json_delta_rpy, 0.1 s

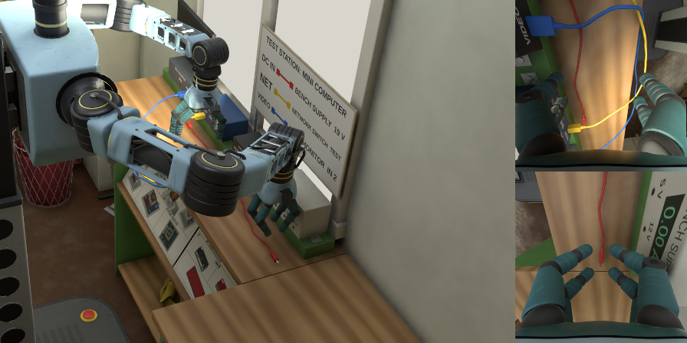R 428 -315 79, 0 1 -100, 100 1 0, 21, tips 19 -19 131, 19 18 131, -19 18 131, -19 -18 131. L 413 57 88, -10 1 -99, -99 6 10, 97, tips 19 57 131, 19 -56 131, -19 -57 131, -19 56 131. Base. Camera -293 -1398 1168, 42 69 -59, 88 -46 10

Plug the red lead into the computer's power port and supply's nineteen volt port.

{"right": {"position": {"x": 0.5, "y": -0.5, "z": -0.5}, "grip": 0.19}}
